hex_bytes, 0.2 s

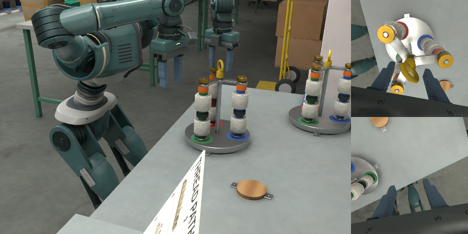R -12 367 1058, 0 100 0, -60 0 -80, 53. L 158 410 1336, 0 100 0, 77 0 -64, 57. Base. Camera 698, 0 41 91, 100 0 0

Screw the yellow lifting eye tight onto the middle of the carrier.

80080080080080080084480080080080380038ED94800800800
